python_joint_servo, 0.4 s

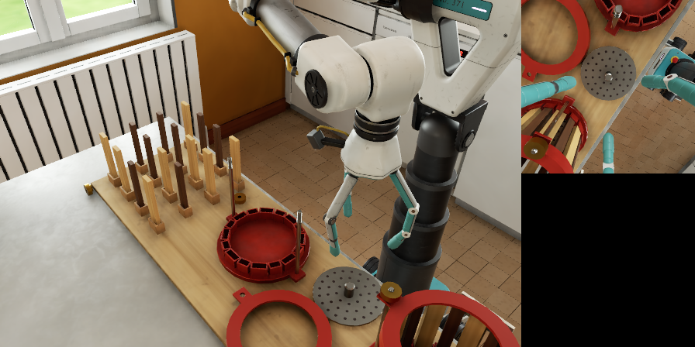R joints 105 7 -103 86 -74 80 76, 452 131 1077, 0 0 -100, -100 -1 0, 94, tips 0 -52 200, 47 27 200, -47 27 200. Torso joints 441. Base. Camera 906 454 1635, -48 -61 -62, -78 63 -2
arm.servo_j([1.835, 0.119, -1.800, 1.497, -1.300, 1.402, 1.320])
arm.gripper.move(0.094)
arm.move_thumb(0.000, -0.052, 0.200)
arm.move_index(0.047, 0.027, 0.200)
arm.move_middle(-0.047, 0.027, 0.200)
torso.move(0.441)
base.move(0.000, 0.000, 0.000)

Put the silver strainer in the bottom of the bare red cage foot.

arm.servo_j([1.747, 0.105, -1.861, 1.498, -1.380, 1.318, 1.339])
arm.gripper.move(0.058)
arm.move_thumb(0.000, -0.032, 0.200)
arm.move_index(0.030, 0.017, 0.200)
arm.move_middle(-0.030, 0.017, 0.200)
